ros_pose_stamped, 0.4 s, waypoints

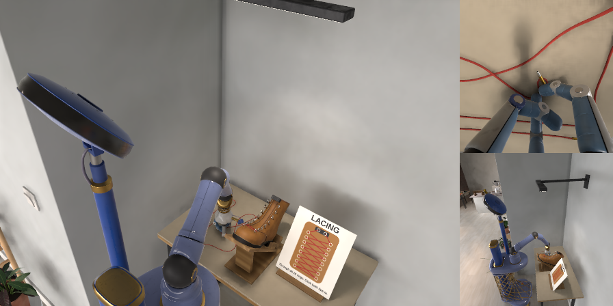R 534 195 805, 0 0 -100, -93 37 0, 16, tips 0 26 98, 12 7 136, -8 4 137. Base. Camera -470 -597 2174, 65 50 -57, 62 -78 2
pose: {position: {x: 0.5344, y: 0.1952, z: 0.8050}, orientation: {x: 0.561, y: -0.828, z: 0.000, w: 0.002}}
gripper: {position: 0.0165}
thumb: {thumb_x: 0.0000, thumb_y: 0.0262, thumb_z: 0.0975}
index: {index_x: 0.0115, index_y: 0.0068, index_z: 0.1359}
middle: {middle_x: -0.0080, middle_y: 0.0044, middle_z: 0.1367}
base: {forward: 0.0000, left: 0.0000, turn_left: 0.000}

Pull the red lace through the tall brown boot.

pose: {position: {x: 0.5345, y: 0.1953, z: 0.8168}, orientation: {x: 0.561, y: -0.827, z: 0.000, w: 0.002}}
gripper: {position: 0.0203}
thumb: {thumb_x: 0.0000, thumb_y: 0.0272, thumb_z: 0.0975}
index: {index_x: 0.0135, index_y: 0.0078, index_z: 0.1369}
middle: {middle_x: -0.0103, middle_y: 0.0056, middle_z: 0.1378}
base: {forward: -0.0001, left: -0.0002, turn_left: 0.000}
